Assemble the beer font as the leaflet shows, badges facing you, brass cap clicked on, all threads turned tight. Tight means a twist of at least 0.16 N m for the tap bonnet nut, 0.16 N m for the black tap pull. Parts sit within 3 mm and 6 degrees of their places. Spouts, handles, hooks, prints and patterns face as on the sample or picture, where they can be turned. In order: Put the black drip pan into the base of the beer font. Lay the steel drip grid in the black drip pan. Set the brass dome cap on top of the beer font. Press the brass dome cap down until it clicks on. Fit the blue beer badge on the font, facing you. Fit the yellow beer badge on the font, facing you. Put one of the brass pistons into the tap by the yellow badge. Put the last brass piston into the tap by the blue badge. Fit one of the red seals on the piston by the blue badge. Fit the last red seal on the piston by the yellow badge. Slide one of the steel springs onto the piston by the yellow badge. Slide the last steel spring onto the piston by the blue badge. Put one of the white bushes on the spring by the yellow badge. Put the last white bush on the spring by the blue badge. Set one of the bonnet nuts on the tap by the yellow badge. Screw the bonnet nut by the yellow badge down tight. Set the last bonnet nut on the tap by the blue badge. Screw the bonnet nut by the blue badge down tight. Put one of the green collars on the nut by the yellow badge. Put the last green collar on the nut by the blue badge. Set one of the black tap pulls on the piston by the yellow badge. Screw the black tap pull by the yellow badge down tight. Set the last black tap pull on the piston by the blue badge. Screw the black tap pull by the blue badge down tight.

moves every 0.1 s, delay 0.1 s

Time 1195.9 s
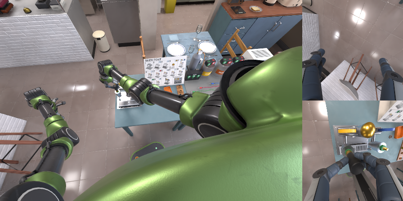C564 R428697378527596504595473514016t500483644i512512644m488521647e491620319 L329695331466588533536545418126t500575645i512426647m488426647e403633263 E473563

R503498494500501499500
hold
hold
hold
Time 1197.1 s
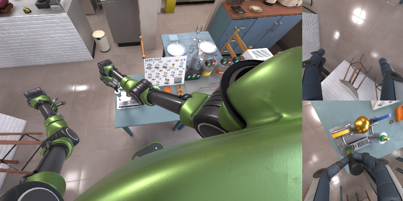C564 R428697379527596497596473488014t500484644i512509643m488522647e491620318 L329695330466588533536545418126t500575645i512426647m488426647e403633263 E473563

Ri500495498m500468484
Rt500518492i500496498m500475489
Rt500506498i500499499m500491497
R502497493t500499500i500501500m500501500
Rt500498500i500502500m500502500
R503496494t500497500i500504500m500503500
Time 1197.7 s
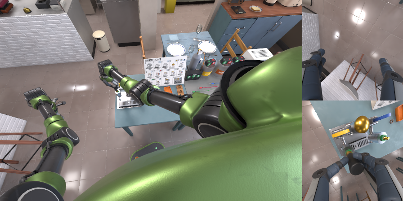C564 R428696379527596497595473487018t500481644i512509643m488524647e491620318 L329695330466588533536545418126t500575645i512426647m488426647e403633263 E473563

R503497494t500497500i500505500m500504500
Rt500487500i500520502m500510499
Rt500487501i500524503m500507500
Rt500491501i500524502m500504499
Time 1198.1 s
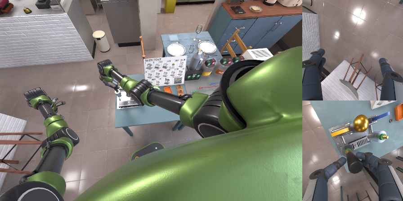C563 R428696378527596497595473487040t500471645i512525645m488531647e491621319 L329695331466588533536545418126t500575645i512426647m488426647e402633264 E473563

Ri500509502m500501500
Ri500500501
hold
Ri500497500
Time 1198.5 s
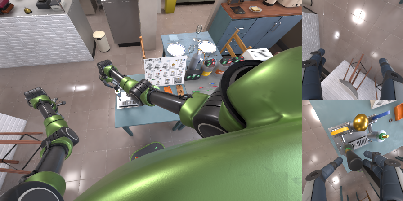C563 R428696378527596497595472487048t500467645i512533647m488532647e491620319 L329695331466588533536545418126t500575645i512426647m488426647e403633264 E473563

R503500500
hold
hold
hold
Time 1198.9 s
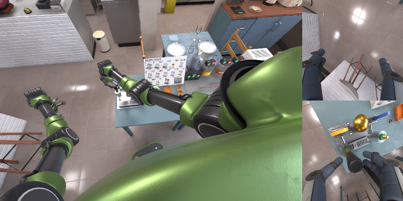C563 R428696379527596497595472487048t500467645i512532647m488532647e491620319 L329695331466588533536545418126t500575645i512426647m488426647e402633264 E473563

hold
Rt500505500i500495500m500495500
hold
R502498499500499500500t500502500i500498500m500498500
R502499499500497500500t500510497i500492498m500492498
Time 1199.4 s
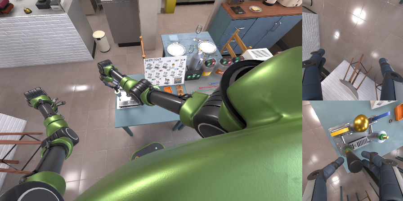C563 R428696379527596497595472487040t500471645i512528647m488528647e491620319 L329695331466588533536545418126t500575645i512426647m488426647e402633264 E473563

R502499498500487500500t500504499i500497499m500497499
R502499497500475500500t500508498i500493498m500493498
R503499497500459500500t500496502i500502501m500502501
R503499497500447500500m500503501
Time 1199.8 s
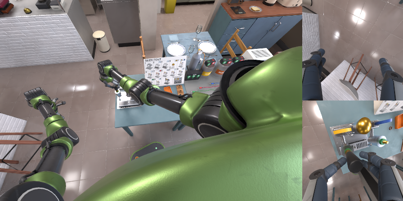C563 R428697379527596506594472520031t500476645i512524646m488524646e491619320 L329695331466588533536545418126t500575645i512426647m488426647e403633264 E473563

R503499496500440500500t500494502
R503499496500439500500
R503499497500446500500t500499500
R503499497500456500500
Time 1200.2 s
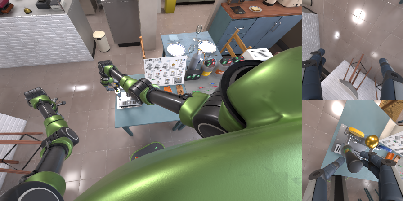C563 R428697378517596522559472576037t500472646i512526647m488527646e490618320 L329695331466588533536545418126t500575645i512426647m488426647e402633264 E473563

R503499498500472500500
hold
hold
hold
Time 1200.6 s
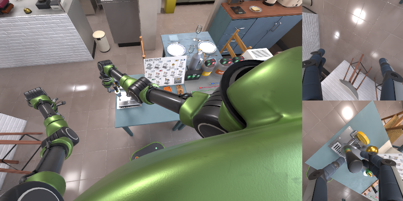C563 R428697378513596525545472585037t500472646i512526647m488527646e490617321 L329695331466588533536545418126t500575645i512426647m488426647e402633264 E473563

hold
hold
hold
R502498497
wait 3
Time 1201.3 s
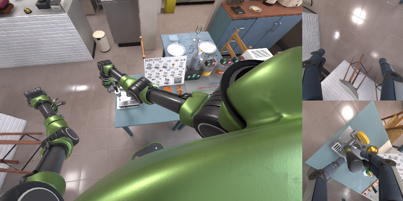C563 R428697378513596525545472585037t500472646i512526647m488527646e490618320 L329695331466588533536545418126t500575645i512426647m488426647e402633264 E473563

hold
Rt500505500i500495500m500495500
R502498499500501500500
Rt500505500i500495500m500495500
R502498499500502500500t500505500i500495500m500495500
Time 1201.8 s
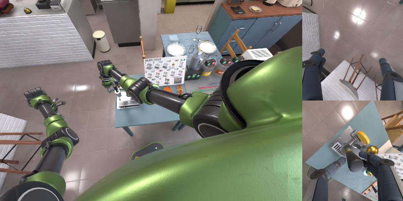C563 R428697378513596525545472585027t500477646i512521647m488522646e490618320 L329695331466588533536545418126t500575645i512426647m488426647e402633264 E473563

Rt500505500i500495500m500495500
R502499499500503500500t500501500i500495500m500495500
R502499499500511500500t500502499i500499500m500499500
R502499499500522501500t500513495i500492497m500492497
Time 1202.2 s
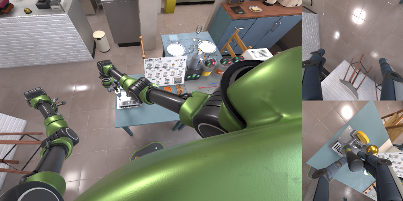C563 R428697378515596523552472581024t500478646i512519647m488519647e490617321 L329695331466588533536545418126t500575645i512426647m488426647e402633264 E473563

R501499500500535501500t500525489i500484493m500484493
R501499500500544501500t500531484i500477490m500477490
R501498501500544500500t500529485
R501498500500538500500t500527486m500477490
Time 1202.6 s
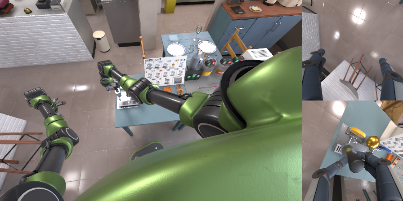C564 R428697378524596514584472547018t500482644i512516645m488520647e491618320 L329695331466588533536545418126t500575645i512426647m488426647e403633264 E473563

R502498499500525501500i500480492m500475489
R503498498t500526487i500482492m500473488
hold
hold
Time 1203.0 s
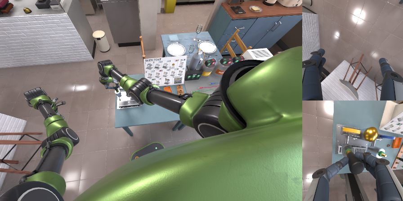C564 R428697378525596510590473534017t500483643i512513645m488521647e491619319 L329695331466588533536545418126t500575645i512426647m488426647e403633263 E473563

Rt500525488i500485493m500472487
hold
R504498497500502499500
R503498497500508499500
R503498497500515499500
R503498497500520500500
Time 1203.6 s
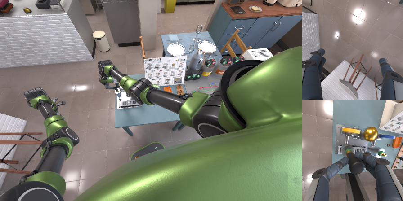C564 R428697378526596508591473530017t500483643i512513645m488521647e491618320 L329695331466588533536545418126t500575645i512426647m488426647e403633264 E473563

R503498497500521500500
R503498496500516500500i500487495m500470486
hold
Ri500490496
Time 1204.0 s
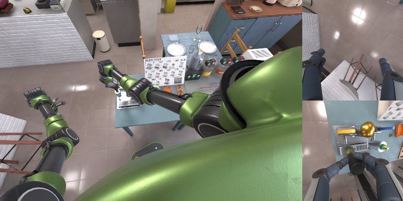C564 R428697378527596503596473510015t500483643i512510644m488521647e491619319 L329695331466588533536545418126t500575645i512426647m488426647e403633263 E473563

hold
hold
Rt500513495i500495498m500484494
R503497494t500499500i500499500m500499500
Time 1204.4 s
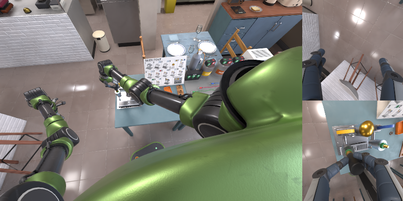C564 R428697379527596503596473509015t500483643i512510644m488521647e491619319 L329695330466588533536545418126t500575645i512426647m488426647e403633263 E473563

Rt500499500i500501500m500501500
R503497494t500498500i500503500m500502500
R503497495t500497500i500504500m500503500
R503497495t500492500i500514500m500507499
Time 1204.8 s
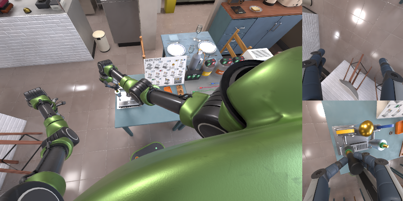C564 R428696378527596503596473509021t500480644i512512645m488524648e491619319 L329695331466588533536545418126t500575645i512426647m488426647e403633263 E473563

Rt500487501i500520501m500508499
Rt500488501i500521501m500505499
Rt500495501i500510501
Ri500502501
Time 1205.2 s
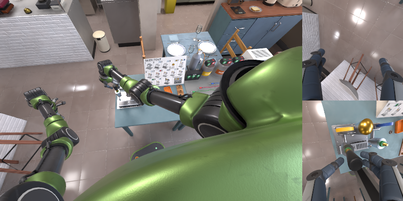C563 R428696378527596503596473509047t500467645i512532646m488530647e491620320 L329695331466588533536545418126t500575645i512426647m488426647e402633265 E473563

Ri500498501
R502499500
R502499500
Ri500499500
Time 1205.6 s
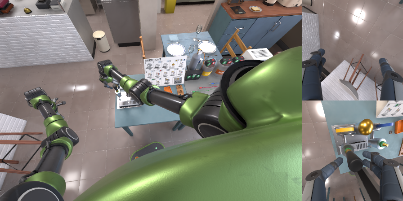C563 R428696378527596502596472509046t500468645i512531647m488531646e491619319 L329695331466588533536545418126t500575645i512426647m488426647e403633264 E473563

hold
hold
hold
hold
hold
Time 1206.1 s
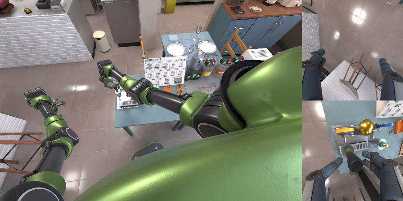C563 R428696379527596502596472509046t500468645i512531647m488531646e491619320 L329695331466588533536545418126t500575645i512426647m488426647e402633264 E473563

hold
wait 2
R502493499
R502486499
R503475499
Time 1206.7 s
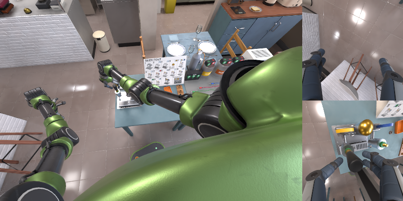C563 R427695379527596503596473509046t500468645i512531647m488531646e491619319 L329695331466588533536545418126t500575645i512426647m488426647e402633264 E473563

R503467498
R503463498
R502462499
R502468499
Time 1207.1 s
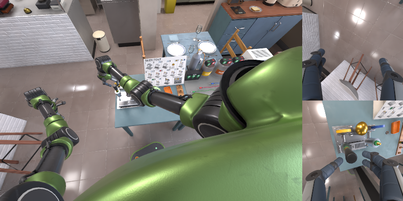C563 R428685379527596503596473509045t500468645i512531647m488531646e492622318 L329695331466588533536545418126t500575645i512426647m488426647e402633264 E473563

R502475499
R502486499
R502493499
hold
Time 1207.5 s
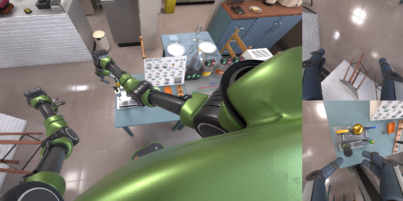C563 R428677379527596503596473509045t500468645i512531647m488531646e492622318 L329695331466588533536545418126t500575645i512426647m488426647e402633264 E473563

hold
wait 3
R501499498
hold
hold
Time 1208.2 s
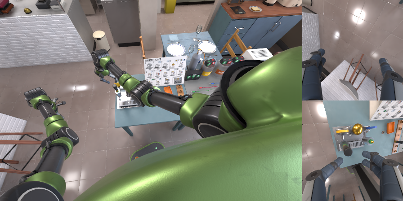C563 R428677378527596503596472509045t500468645i512531647m488531646e492622318 L329695331466588533536545418126t500575645i512426647m488426647e402633264 E473563

hold
B500500499
B500500491
B500500475
B499500458
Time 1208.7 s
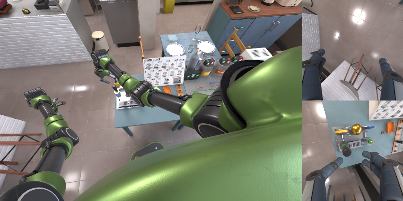C563 R428677378528596503596472509045t500468645i512531647m488531646e491622319 L330695331466588533536545418126t500575645i512426647m488426647e403633263 E473563

B499500444
B499500435
B500500431
B499500433
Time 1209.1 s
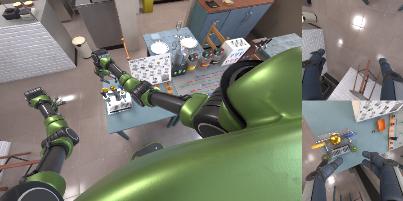C564 R428677378527596502596473509045t500468645i512531647m488531646e490622318 L329695331466588533536545418126t500575645i512426647m488426647e401633261 E473563

B499500441
B499500453
B500500468
hold
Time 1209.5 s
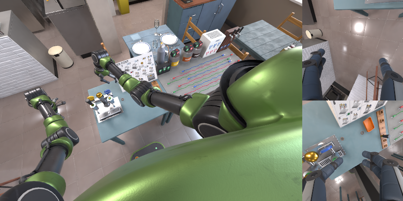C564 R427677378527596502596473509045t500468645i512531647m488531646e491622318 L329695331465588533536545418126t500575645i512426647m488426647e402633264 E473563

hold
hold
hold
hold
